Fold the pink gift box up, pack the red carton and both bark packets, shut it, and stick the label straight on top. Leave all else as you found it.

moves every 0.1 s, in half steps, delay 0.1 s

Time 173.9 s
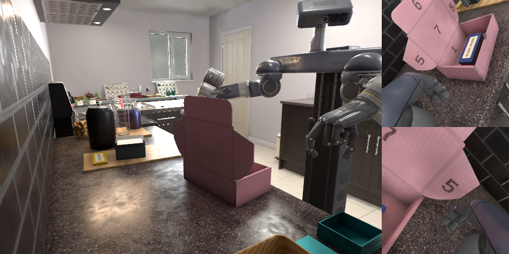C513 R495557471499600503421501439069t515504625i524588626m507588625r490540564l478540558e519529561 L585550394491600502599509489062t515492624i524415625m506415625r490460566l479461559e663560396

R382494537497512498500
R377494508497514498500
R376494491498514499500
R377494485498516499500e489476439
R381494483496516500500e489468427
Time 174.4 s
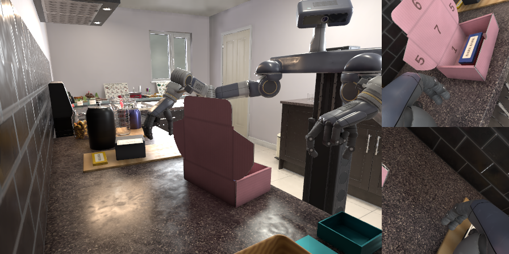C513 R465556474502600501414502448069t515504625i524588626m507588625r490540566l479540559e518527558 L585550394491600502599509489062t515492624i524415625m506415625r490460566l479461559e663560396

R396494485496514500500
R411494487497512501500
R425496488497512501500
R456496491
hold
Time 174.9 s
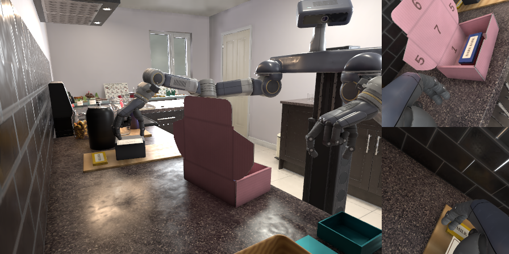C513 R439555471504600498409503459069t515504625i524588626m507588625r490540566l479540559e517519536 L585550394491600502599509489062t515492624i524415625m506415625r490460566l479461559e663560396

R503498499
hold
R502500501
hold
hold
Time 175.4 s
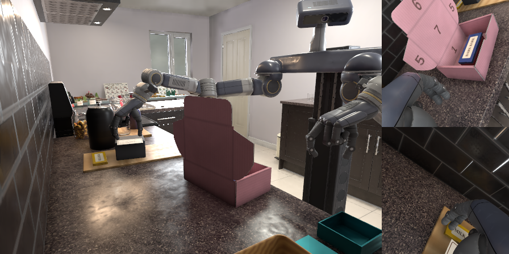C513 R438555471503600498409502459069t515504625i524588626m507588625r490540566l479540559e517519536 L585550394491600502599509489062t515492624i524415625m506415625r490460566l479461559e663560396

L499498502
hold
hold
hold
L502500501 B502497500
B509488500
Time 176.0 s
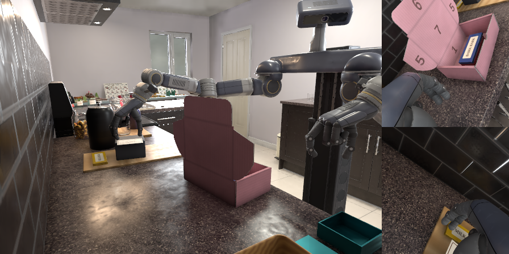C513 R438555471503600498409502459069t515504625i524588626m507588625r490540566l479540559e517519536 L584550394491600502599509489062t515492624i524415625m506415625r490460566l479461559e662560396

B518476499
B526465498
B531458498
B533456498
B531459498
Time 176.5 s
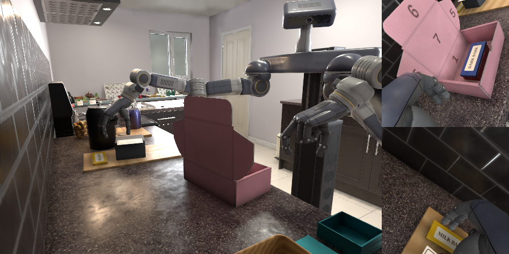C513 R419556481503600498409502459069t515504625i524588626m507588625r490540566l479540559e496519546 L564550403492600502599509488062t515492624i524415625m506415625r490460566l479461559e640560406

B525466499
B517477500
B508490500
hold
hold
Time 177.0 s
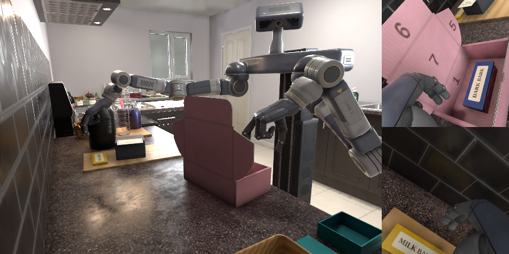C513 R403556489503600498409502460069t515504625i524588626m507588625r490540566l479540559e483519553 L548550410492600502599508488062t515492624i524415625m506415625r490460566l479461559e628560412

L504500498500500500500
hold
hold
hold
hold
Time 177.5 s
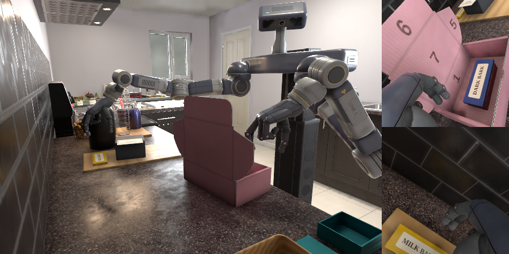C513 R404555488503600498409502460069t515504625i524588626m507588625r490540566l479540559e484519552 L550550409492600502599508488062t515492624i524415625m506415625r490460566l479461559e628560411

hold
L503498502
R502502501
R495532497499500502500
R491570492498500503500
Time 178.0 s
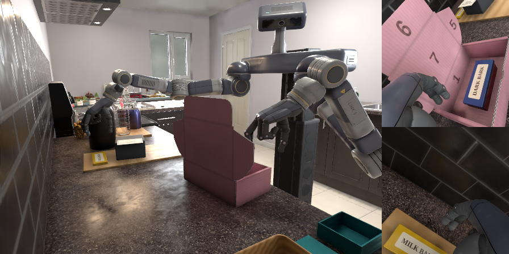C513 R404556487503600498409501460069t515504625i524588626m507588625r490540566l479540559e484520551 L550550409492600502599509488062t515492624i524415625m506415625r490460566l479461559e628560411

R493590493
R498590496
R502578501
R503562502
R503536502
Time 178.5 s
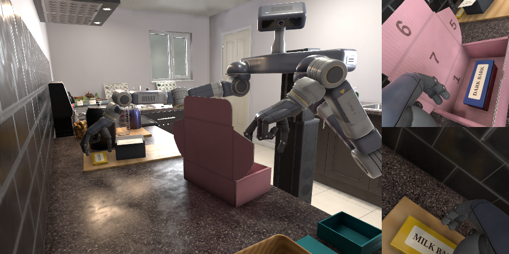C513 R403577486502600497409500460069t515504625i524588626m507588625r490540566l479540559e485530550 L550550409492600502599508488062t515492624i524415625m506415625r490460566l479461559e628560411

hold
R502502504 L502500501
hold
Rt500501500i500498500m500498500
Rt500503500i500496500m500495500
Ri500496500
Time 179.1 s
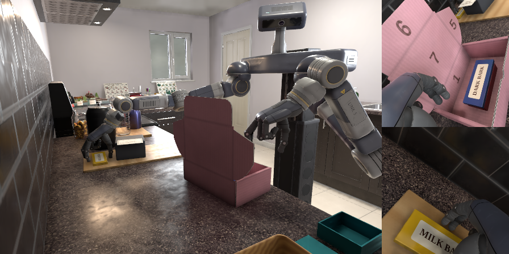C513 R403582485501600497409500460067t515505625i524587626m507587625r490540566l479540559e486532550 L550550409492600502599508488062t515492624i524415625m506415625r490460566l479461559e628560411

Rt500503500i500496500m500495500
Rt500503500i500495500m500495500
Rt500503500
Rt500503500i500495500m500495500
Rt500503500i500495500
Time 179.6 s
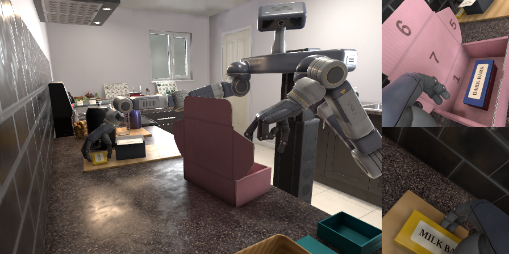C513 R402581485501600497409499460058t515510625i524580626m507585625r490540566l479540559e486532550 L550550409492600502599508488062t515492624i524415625m506415625r490460566l479461559e628560411

Rt500504500i500495500m500495500
Ri500500499m500495500
Rt500499500i500501500
Rm499495500
Rt500503500i500497500m499499500
Rt500508499i500495499m499497499r500500498l500500498
Rt501513499i499493499m500495499r500500497
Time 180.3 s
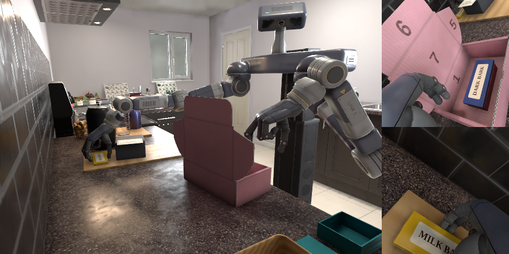C513 R402581485501600497409499460055t515511625i524579625m506582625r490540566l479540559e486532550 L550550409492600502599508488062t515492624i524415625m506415625r490460566l479461559e628560411

Rt501511499m500494499l501500497
Rt501512499i499492500m500495500r500500497
R501500503t500512499r500500497l501500498
R501498503i500491499l500500498
R501472503r500500497l500500498
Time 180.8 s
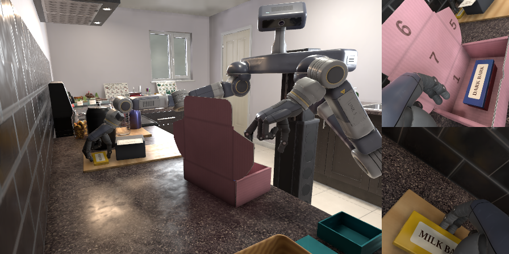C513 R403582486501600497409500460051t515513625i524578626m506579625r491540561l479540556e486532549 L550550409492600502599508488062t515492624i524415625m506415625r490460566l479461559e628560411

R502436504e493466503
R502404501r499500497l500501498e493448500
R505392503
R528410512
R553438528500498500500t502513499r500501499l500501498
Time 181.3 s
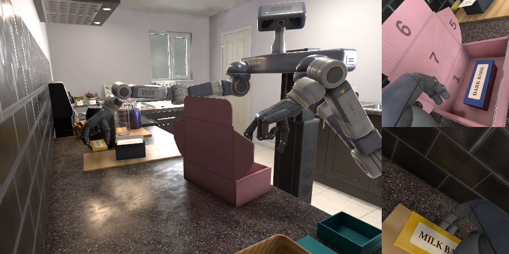C513 R403561486501600497408500460050t514513625i524577625m506579625r490540558l479541553e484522553 L550550409492600502599508488062t515492624i524415625m506415625r490460566l479461559e628560411

R571464542
R586484551498496499500e504520596
R600498555r500501499e513528600
R611502560499496497500e521530598
R618502564501494498500e529530593
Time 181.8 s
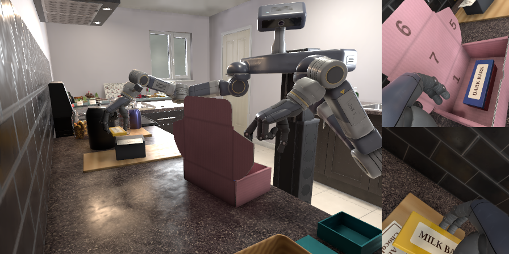C513 R422555496501600497409499458050t515513625i524577625m506579625r490541557l478541551e485527575 L550550409492600502599508488062t515492624i524415625m506415625r490460566l479461559e628560411

R621502566501494498500t502512499r500502499e535530588
R624500566499494497500e539524581
R624502566e544526577
R616502563501496498500e546524566
R576500540501496498500e531518541
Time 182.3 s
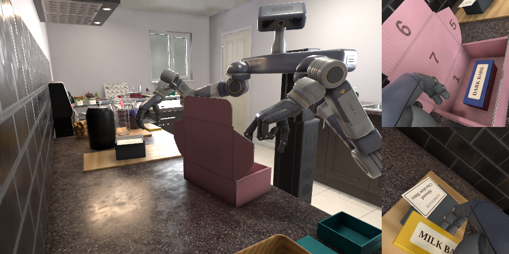C513 R458555515501600497411499454050t515513625i524577625m506579625r490543556l478541551e498536602 L550550409492600502599508488062t515492624i524415625m506415625r490460566l479461559e628560411

R529500514e510506514
R504502500
hold
R502498501
hold
